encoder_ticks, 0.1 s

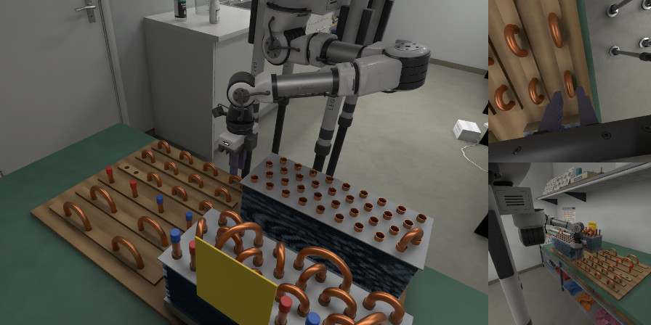R joints -79 98 98 140 91 79 30, 548 59 83, 0 0 -100, -100 -1 0, 22. Torso joints 671. Base. Camera 1113 415 596, -69 -41 -59, -55 83 7
1143,3164,3163,3636,3079,2946,2387,22,671,0,0,2048

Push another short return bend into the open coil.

1143,3156,3182,3635,3099,2937,2388,22,671,0,0,2048
